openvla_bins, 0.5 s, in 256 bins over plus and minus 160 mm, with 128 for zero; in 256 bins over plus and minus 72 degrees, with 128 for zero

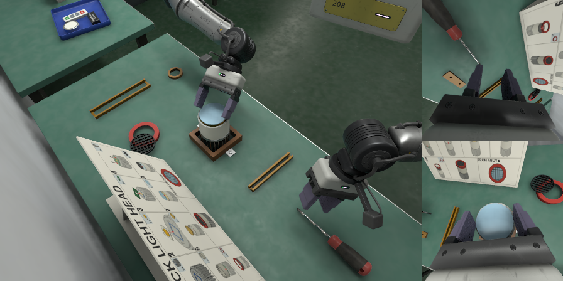R 4 -85 758, -38 92 10, -85 -39 36, 74. L 225 130 618, -31 70 65, -95 -19 -25, 38. Base. Camera 1537, -7 -57 -82

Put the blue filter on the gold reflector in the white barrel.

128 130 130 128 128 128 229 128 128 128 128 128 128 104 128 128 128
